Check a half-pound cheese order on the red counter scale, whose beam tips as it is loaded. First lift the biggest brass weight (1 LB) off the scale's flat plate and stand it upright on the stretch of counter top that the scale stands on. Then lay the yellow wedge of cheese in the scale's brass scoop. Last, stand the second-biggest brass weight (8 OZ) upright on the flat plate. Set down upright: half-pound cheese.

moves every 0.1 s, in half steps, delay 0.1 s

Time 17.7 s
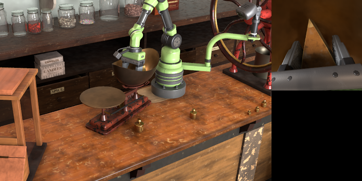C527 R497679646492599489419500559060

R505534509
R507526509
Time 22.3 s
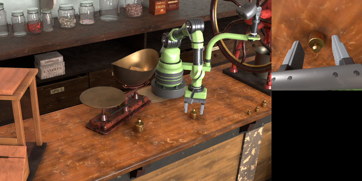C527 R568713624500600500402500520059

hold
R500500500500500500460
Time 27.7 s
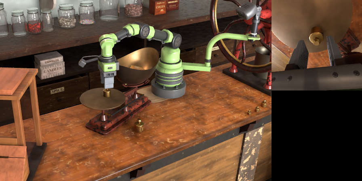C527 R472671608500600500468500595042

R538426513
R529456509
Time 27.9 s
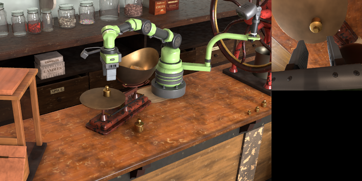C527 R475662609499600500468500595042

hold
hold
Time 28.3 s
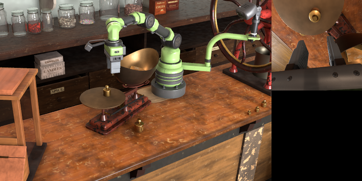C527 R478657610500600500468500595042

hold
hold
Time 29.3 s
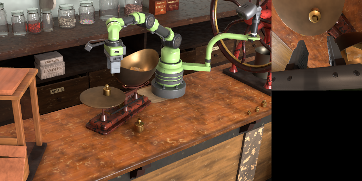C527 R478657610500600500468500595042

hold
hold
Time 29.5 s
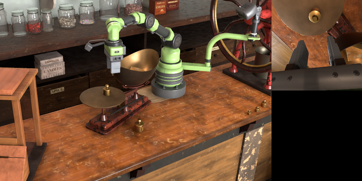C527 R478657610500600500468500595042

done
